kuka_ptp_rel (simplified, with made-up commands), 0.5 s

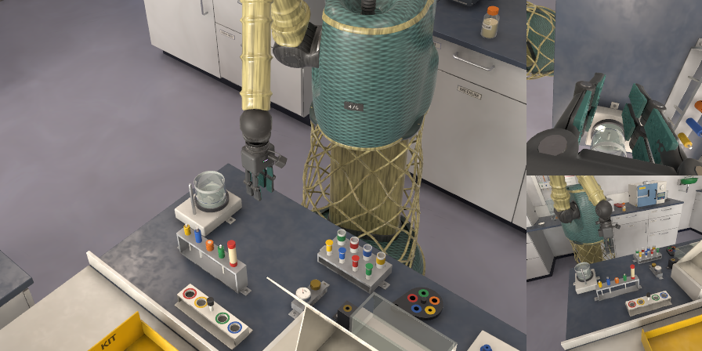R joints 157 2 7 125 -9 -33 -49, 589 -178 184, 0 0 -100, 89 -46 0, 36. Torso joints 650. Base. Camera 1975 355 1556, -70 -26 -67, -31 95 -5

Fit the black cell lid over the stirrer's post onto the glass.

PTP_REL {A1 -4.05, A2 -8.56, A3 8.08, A4 -7.44, A5 5.76, A6 -2.32, A7 8.83}
